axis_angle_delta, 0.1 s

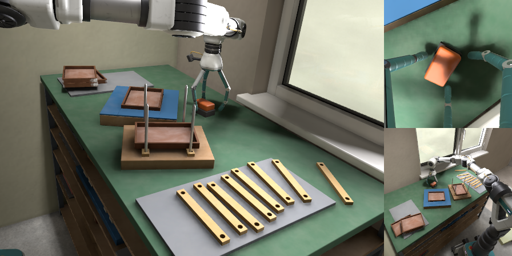R 401 -740 828, 0 0 -100, 54 -84 0, 91, tips 0 -52 199, 45 26 199, -45 26 199. Base. Camera -722 -491 1290, 88 -16 -44, -14 -99 8

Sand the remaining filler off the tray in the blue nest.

position: 0.0 0.0 -1.5; rotation: -0.29 -0.95 0.08 0.1; gripper: 9.1; thumb: 0.0 0.0 0.0; index: 0.0 0.0 0.0; middle: 0.0 0.0 0.0
base: 0.0 0.0 0.0
